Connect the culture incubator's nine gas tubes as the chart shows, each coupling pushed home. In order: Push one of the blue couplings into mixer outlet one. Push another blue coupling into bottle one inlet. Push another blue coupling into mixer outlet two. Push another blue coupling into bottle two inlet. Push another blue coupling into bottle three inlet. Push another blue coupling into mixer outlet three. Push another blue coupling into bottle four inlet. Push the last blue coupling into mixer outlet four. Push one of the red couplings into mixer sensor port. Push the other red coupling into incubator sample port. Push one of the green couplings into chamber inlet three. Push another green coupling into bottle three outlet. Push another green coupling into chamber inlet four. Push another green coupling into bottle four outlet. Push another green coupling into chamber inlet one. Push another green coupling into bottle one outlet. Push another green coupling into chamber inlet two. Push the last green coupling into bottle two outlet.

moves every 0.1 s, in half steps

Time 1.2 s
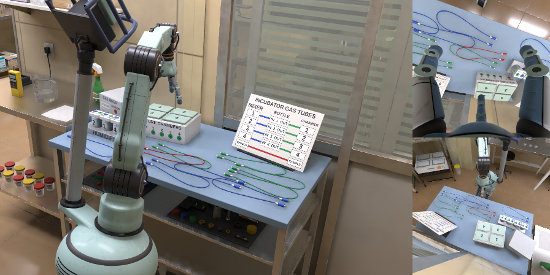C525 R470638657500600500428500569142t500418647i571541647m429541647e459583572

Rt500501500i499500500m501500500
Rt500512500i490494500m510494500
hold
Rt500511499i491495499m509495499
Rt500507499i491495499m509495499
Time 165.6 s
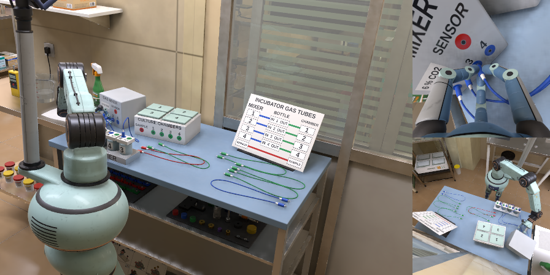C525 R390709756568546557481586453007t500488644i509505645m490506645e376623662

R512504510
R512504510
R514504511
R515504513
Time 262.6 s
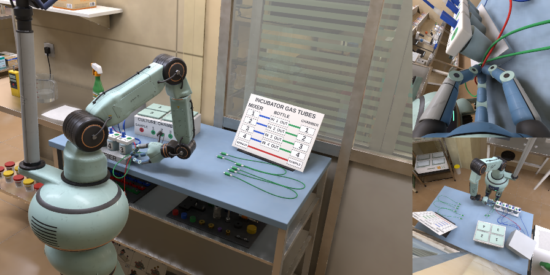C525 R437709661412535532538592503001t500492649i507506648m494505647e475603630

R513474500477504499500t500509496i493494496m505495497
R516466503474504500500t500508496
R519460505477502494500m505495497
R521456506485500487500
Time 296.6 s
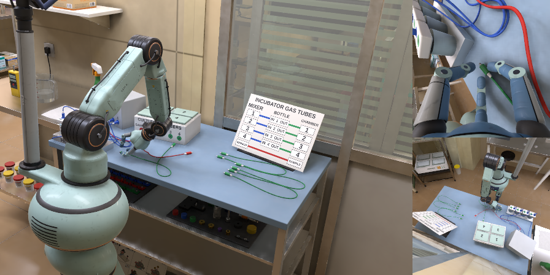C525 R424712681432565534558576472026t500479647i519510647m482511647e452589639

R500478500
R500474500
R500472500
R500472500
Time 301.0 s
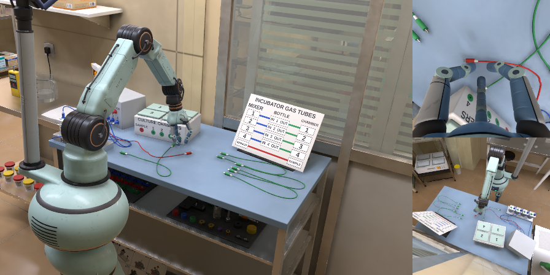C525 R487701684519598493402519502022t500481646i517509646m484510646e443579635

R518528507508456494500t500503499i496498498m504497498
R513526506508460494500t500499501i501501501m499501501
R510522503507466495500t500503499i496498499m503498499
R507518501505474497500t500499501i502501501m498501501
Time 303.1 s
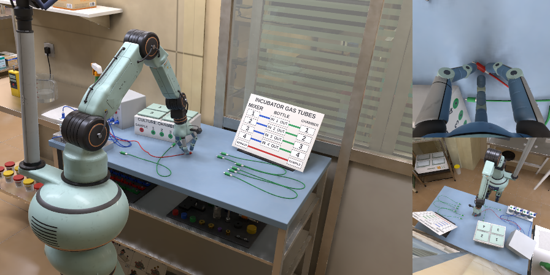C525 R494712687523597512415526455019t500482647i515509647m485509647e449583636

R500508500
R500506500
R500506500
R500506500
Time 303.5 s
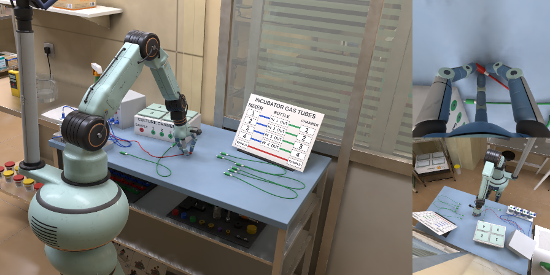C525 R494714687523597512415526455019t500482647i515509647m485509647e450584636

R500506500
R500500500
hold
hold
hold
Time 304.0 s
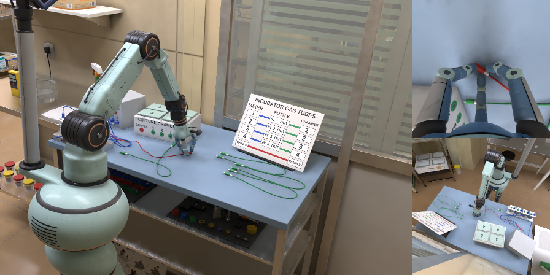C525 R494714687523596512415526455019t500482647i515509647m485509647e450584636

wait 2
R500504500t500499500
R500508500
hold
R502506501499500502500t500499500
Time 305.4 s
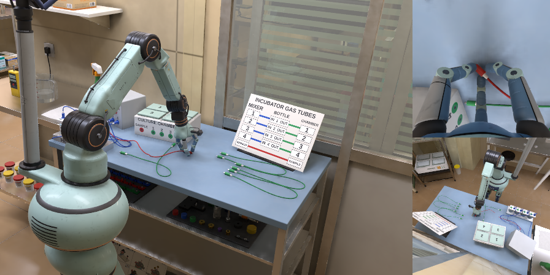C525 R495714687523597512415526455020t500481646i515509647m485509647e450585637

hold
hold
hold
hold
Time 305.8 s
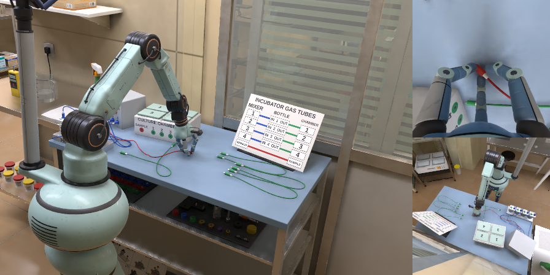C525 R495714687523597512415526455020t500482647i515509647m485509647e450585637

Ri495497499m505497499
Rm505497500
Ri495497500
Rt500501499i499499499m501500499
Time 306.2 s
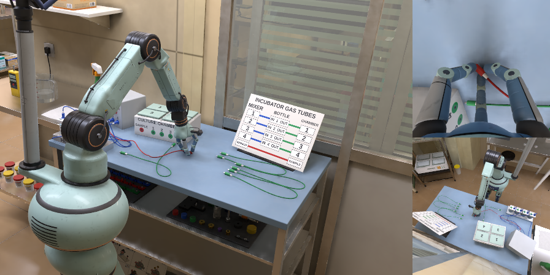C525 R495714687523597512415526455016t500481647i512507647m487507648e450585637

Rt500507497i493496496m508496495
hold
R500502500m507496496
R500494500i493496496m508496496
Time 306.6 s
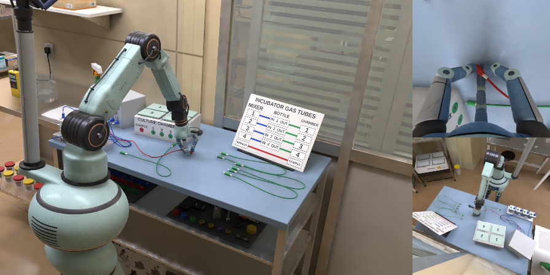C525 R495714687523597512415526455013t500483646i512506646m488507646e450585637

R500484500t500507498i492496496m509495496
R500470500t500507498i490495495m510495495
R500466500t500505498i489496494m511495494
R500478500i487495493m513495493
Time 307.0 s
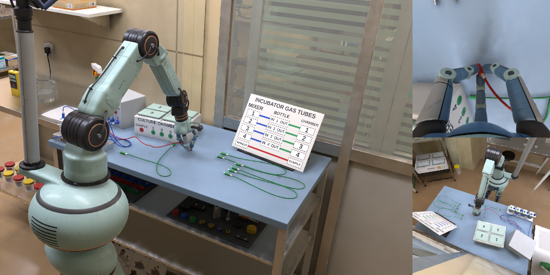C525 R495708687523597512415526455009t500487645i511505646m488505646e449582635

Rt500506497i486495493m514495492
Ri485495492m515494492
Rt500507496i484495491m516494491
Rt500508496i483494490m517494490
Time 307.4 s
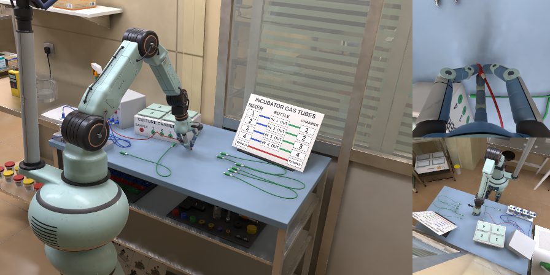C525 R495708687523597512415526455009t500487645i511505645m489505646e449581634

Ri482494490m518493489
Rt500509496i481493489m519493488
Rt500509495i480493488m520492487
Rt500510495i479492487m521492487
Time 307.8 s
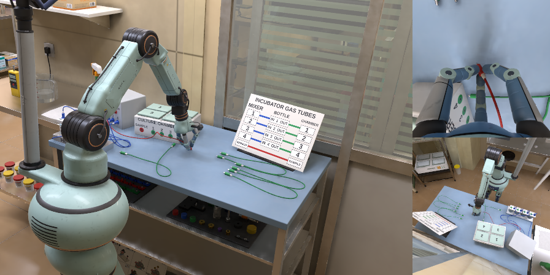C525 R495708687523597512415526455008t500488644i510505645m489505645e449581634

Ri478492486m522492486
Rt500511494i477491485m523491485
R497498500t500512493i476491484m524491484
R493488502501496496500i475491483m525491483
R486478507502494491500t500513493i474490482m526490482
R481470510502492488500m527490481
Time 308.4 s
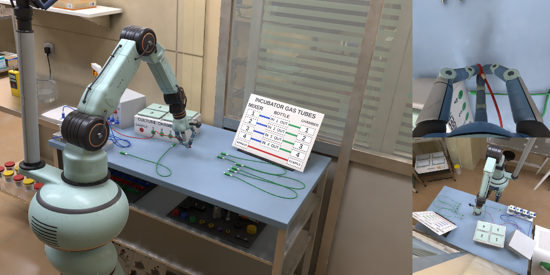C525 R493705688527595514417530452007t500488644i510505645m489505645e447579633

R475464515504488485500
R465462518505486484500
R455462523504484483500i473490481
R448466529504482483500
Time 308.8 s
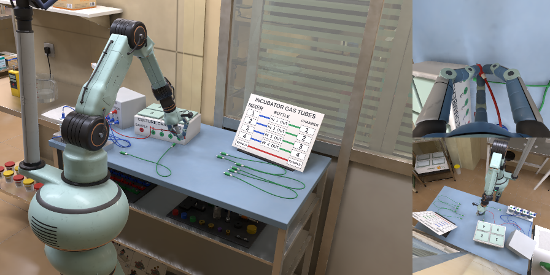C525 R485696693537591520428541445007t500489644i510506645m489506645e439573631

R439474533505482484500
R432482535507482485500
R430486535507482485500t500511494m528490480
R427490536507480485500
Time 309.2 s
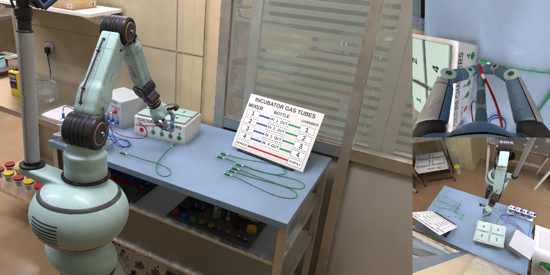C525 R470692701544585530441552438007t500489644i510506645m489506645e429570631

R422494535507478485500
R421498533510478485500
R418504531511478483500
R413510530514476483500
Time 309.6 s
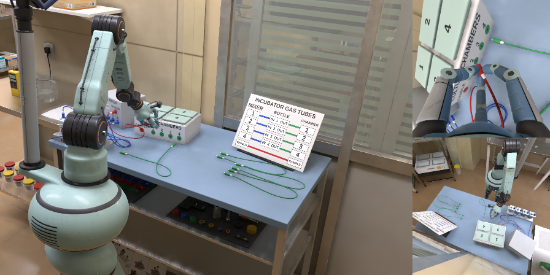C525 R453692708547576544460563434007t500489644i510506645m489506645e420571634

R415516531517474483500
R418526528520474482500
R426536524520474482500t500510495i472491481m528491481
R438544522518476484500
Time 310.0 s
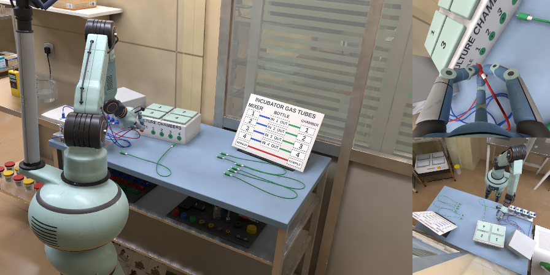C525 R436698715547563562481576437007t500488644i510506645m489506645e412577642

R455548517517478486500
R472544516514484489500
R483536512512488492500t500515491i476486483m524486483
R487526510509490495500
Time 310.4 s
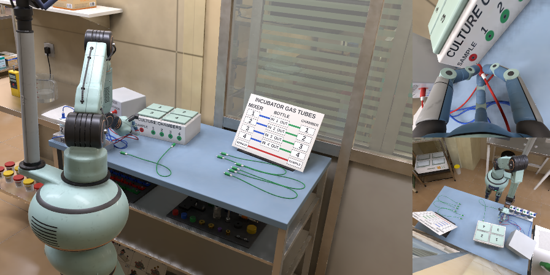C525 R429706718544553573494582444007t500488644i510505645m489505645e407588652

R492516506507494495500
Rt500516491
hold
hold
hold
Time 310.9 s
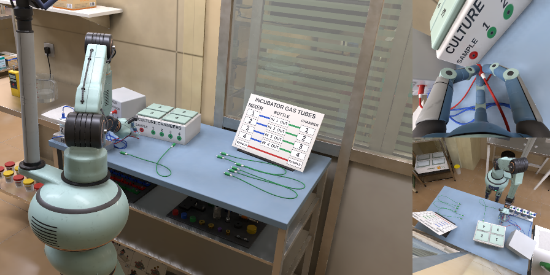C525 R429707719543550575497584446007t500488644i510504645m489504645e407591654

R502502504
R504502508
R505502509
R505502509
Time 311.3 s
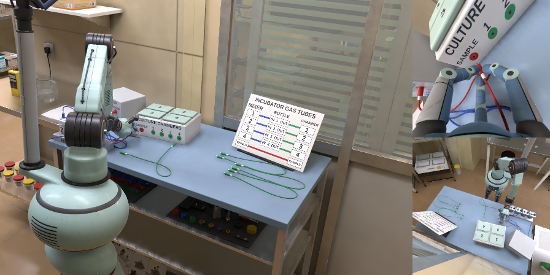C525 R430708720543551575496584445007t500488644i510504645m489504645e407592654

R507502511
R507502511
R506502508
R505502509
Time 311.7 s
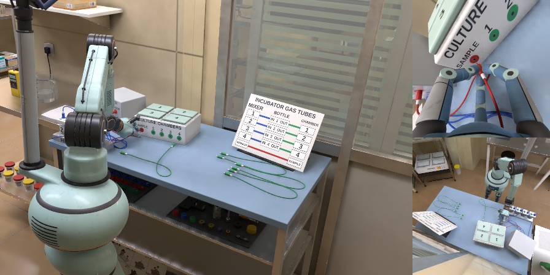C525 R431708722543550575496584445007t500488644i510504645m489504645e408593655

R505502509502500501500
R505502509
R505502509
R505500509
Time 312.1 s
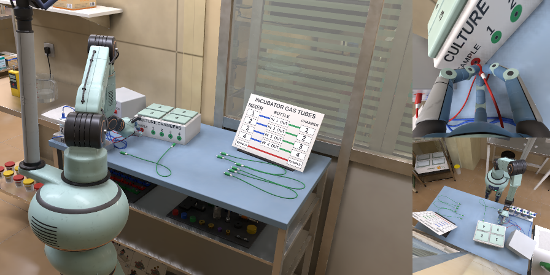C525 R432709725543550575496584446007t500488644i510504645m489504645e409594656

R504500508
R504500508
R502500507
R504502508
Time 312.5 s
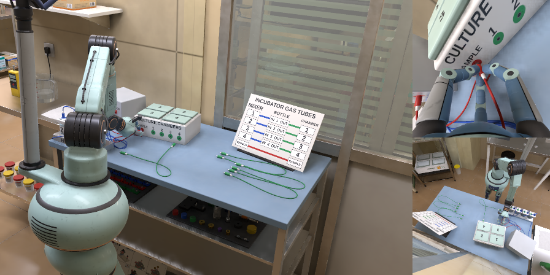C525 R432709726543550575496584446007t500489644i510505645m489504645e410594656

R505502509
R505504509
R507506511
R507506514
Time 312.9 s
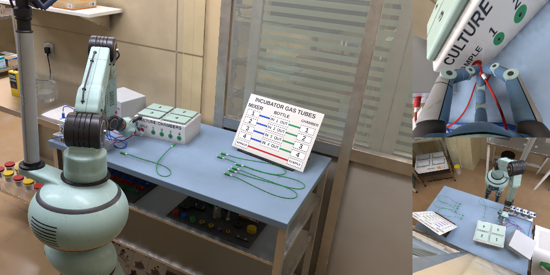C525 R433709727543550575496584446007t500489644i510505645m489505645e410595656

R507506514
R509504515
R509504518
R509504520
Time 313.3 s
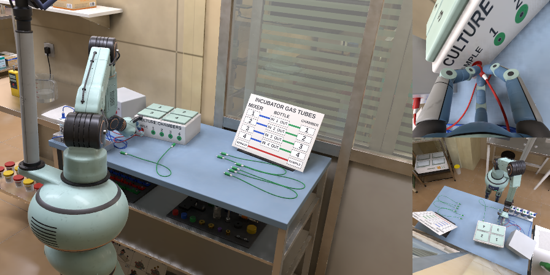C525 R433709727543550575496584446007t500490643i510506645m489506646e410595657

R511504522
R510504519
R509504518
hold
hold
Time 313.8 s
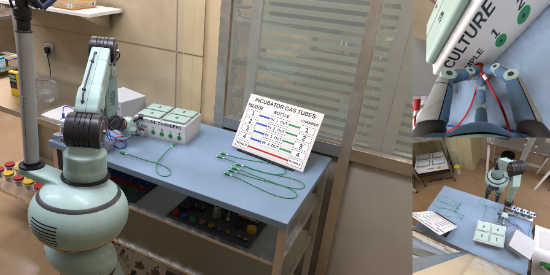C525 R434709728543550575496584446007t500490643i510506645m489506645e411595657

R505504509t500512494i478487485m523487485
R502504504t500510495i480488487m521488487
R500502497t500509496i481489488m520490488
R498502493i482490489m519490489
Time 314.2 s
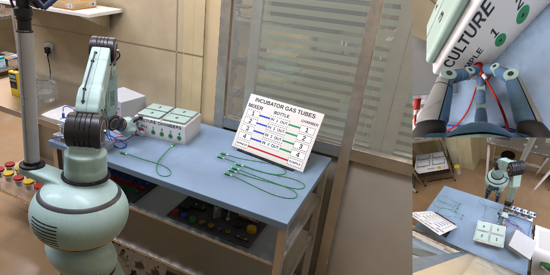C525 R433709728543550575496584446008t500489644i511505646m489505646e410595657

Rt500509495i482491489m518491489
Rt500510495
Ri483492489
Rt500510495i483492490m518492490
Rm517492490
R500500500t500506497i489495493m512496493
Rt500498500i499501498m501502498
R502500501t500492501i506506500m494506500
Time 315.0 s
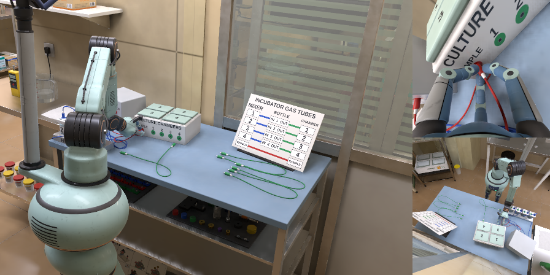C525 R433709727543550575496584446009t500487645i511505646m488505646e410595656

Rt500492502i507506501m493506501
R498500499t500492502i508506501m493506501
R498500496t500497501i504503501m496503501
R498498493t500498501i501501500m499501500
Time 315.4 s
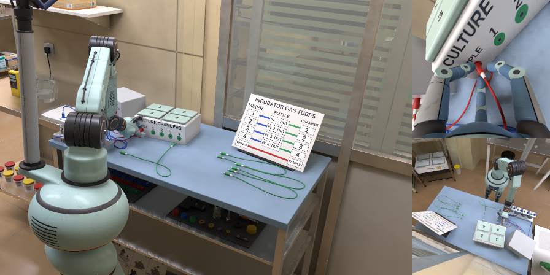C525 R433709727543550575496584446027t500479647i519511647m481511647e410595656

R495498491
R493492486
R490486484t500501500
R489476486
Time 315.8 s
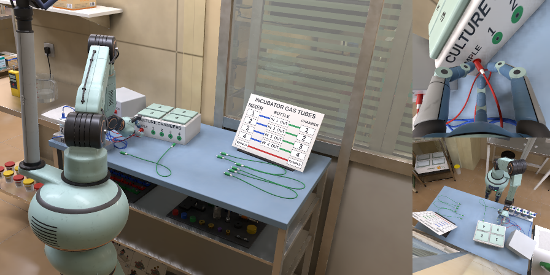C525 R432708724543550575496584446027t500478647i519511647m481511647e409593655

R487468487t500502499
R494460482498506506500t500505498i495497498m505497498
R505456475495512512500t500502500i498499500m502499500
R519456467492516516500t500504499i495497498m505497498
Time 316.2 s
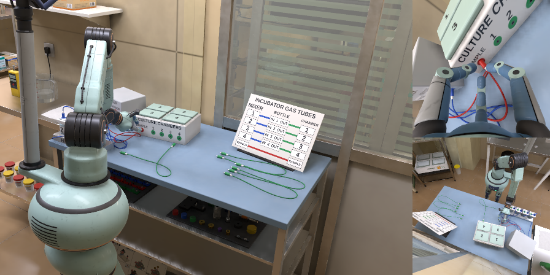C525 R431700720544553572490583445020t500482646i516509646m484509646e408584649

R530462460489520520500t500508497i490494495m510494495
R532472461489518517500t500499501i501500501m499500501
R527484467490514512500
R520492475492512509500t500494502
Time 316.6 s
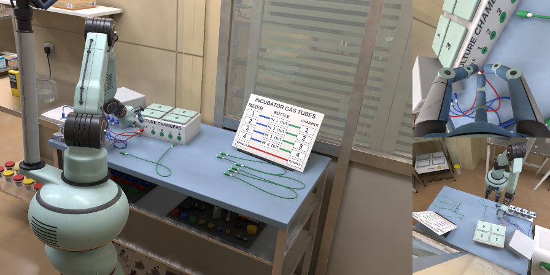C525 R437694712545564563473577442016t500483646i514508645m486508645e412574639

R514494483494508508500
R508496491
hold
hold
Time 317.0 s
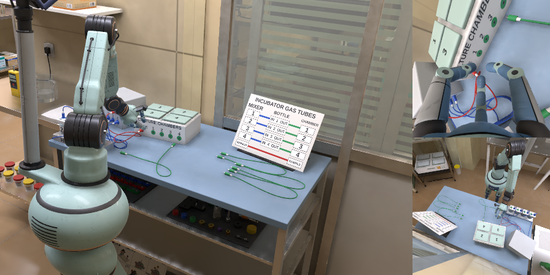C525 R439693709545567559469574440022t500481646i516509647m484509647e413572636

hold
B500499500
B499494502
B498488504
B497482506
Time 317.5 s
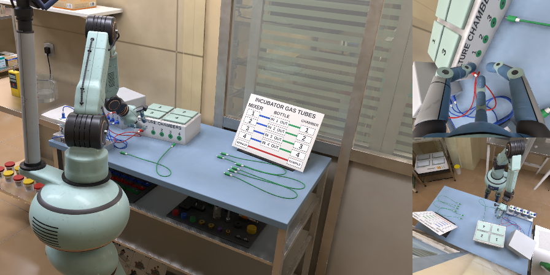C525 R440693708545567559469574440022t500481646i516509647m484509647e415572635

B496477507
R501500498 B496473508
B495470509
B495467510
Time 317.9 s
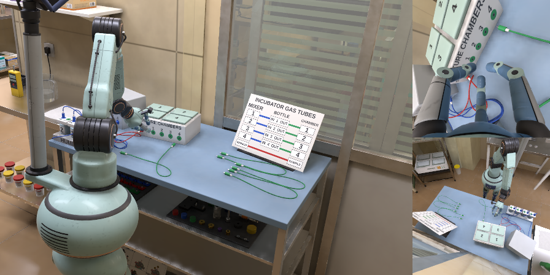C525 R446693701543567561471574439022t500481646i516509647m484509647e422572628

B495465511
B495465511
B495466511
B495467511
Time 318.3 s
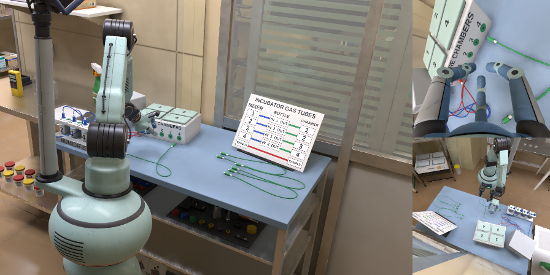C525 R454693693541567562473574439022t500481646i516509647m484509647e433572619

B495470510
B496475508
B497479506
B497484505
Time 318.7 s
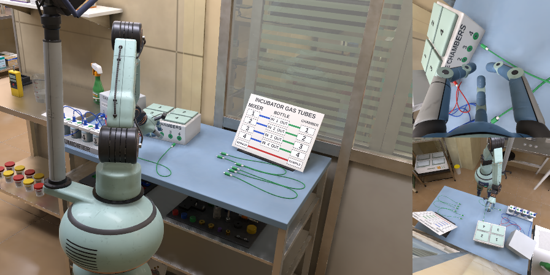C525 R460693687540567563474574438022t500481646i516509647m484509647e441572612

B498490503
hold
hold
hold
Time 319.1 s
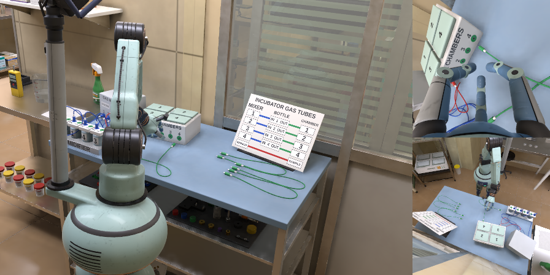C525 R461693685539567563474574438022t500481646i516509647m484509647e443572611

hold
hold
R509502511500502503500
R520504525
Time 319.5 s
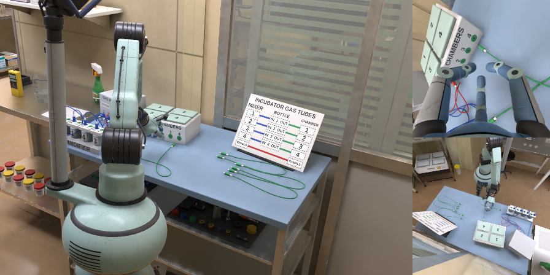C525 R462693686539567563473574438022t500481646i516509647m484509647e443572611

R530506538500504506500
R537508548500506508500
R540516551500506508500
R540526548500504508500
